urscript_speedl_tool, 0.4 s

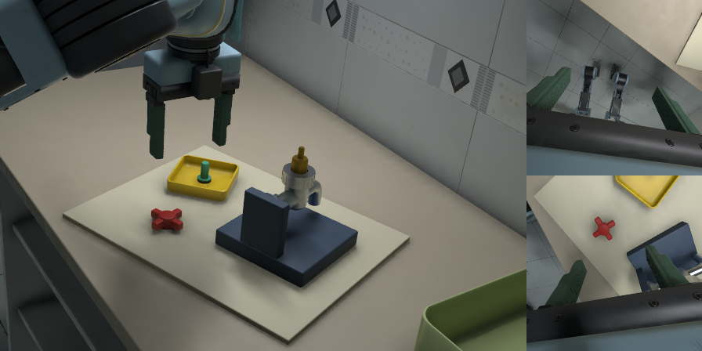R -51 463 913, 0 100 0, 83 0 55, 80. L -393 313 1076, 0 100 0, 81 0 -59, 110. Base. Camera 603, 5 48 87, 100 -10 0

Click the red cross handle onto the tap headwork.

speedl(in_tool([0.034, -0.039, 0.148, 0.02, -0.01, -0.70]), a=5) # right
rq_move(69) # right
speedl(in_tool([0.000, 0.000, 0.000, 0.00, 0.00, 0.00]), a=5) # left
rq_move(0) # left
set_base([0.000, 0.000, 0.000])
